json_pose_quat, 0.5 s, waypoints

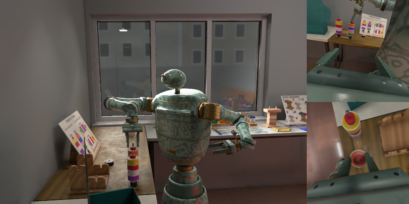R 501 -17 1000, 25 25 -94, 71 -71 0, 42. L 148 285 943, 62 -77 -15, -78 -63 -4, 110. Base. Camera 1376 880 1419, -75 -64 -14, -65 76 -2
{"right": {"position": [0.501, -0.017, 1.000], "rotation": [0.067, -0.909, -0.377, -0.167], "gripper": 0.042}, "left": {"position": [0.148, 0.285, 0.943], "rotation": [0.268, 0.679, -0.338, 0.594], "gripper": 0.110}, "base": [0.000, 0.000, 0.000]}

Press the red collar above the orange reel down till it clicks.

{"right": {"position": [0.498, -0.019, 0.992]}}
